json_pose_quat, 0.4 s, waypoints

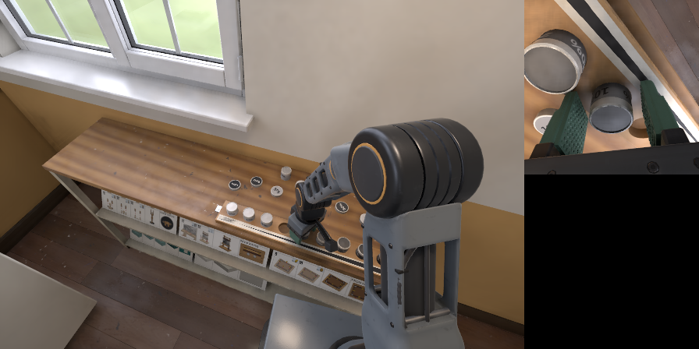R 382 155 34, 0 0 -100, -81 58 0, 54. Base. Camera 14 186 718, 62 16 -77, 25 -97 0
{"arm": {"position": [0.382, 0.155, 0.034], "rotation": [0.001, 0.457, -0.889, 0.001], "gripper": 0.054}, "base": [0.000, 0.000, 0.000]}

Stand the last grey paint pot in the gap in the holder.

{"arm": {"position": [0.382, 0.155, 0.054], "rotation": [0.000, 0.457, -0.889, 0.002]}}
